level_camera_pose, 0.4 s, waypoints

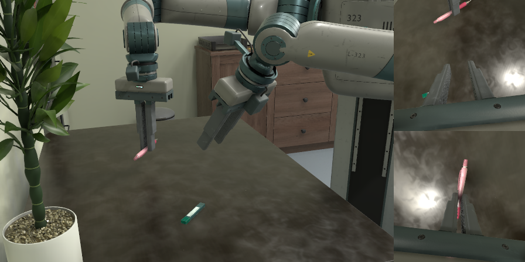R -130 348 923, -1 100 0, -96 -1 28, 7. L 22 283 775, -42 81 40, 68 -1 73, 36. Camera 408, -1 32 95, 100 3 0
R467587481499600500404499528007 L506571444458581540568499573036

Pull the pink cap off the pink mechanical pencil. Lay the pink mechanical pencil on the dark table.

R488582479500600501403500476000 L501579453472572563591500541036
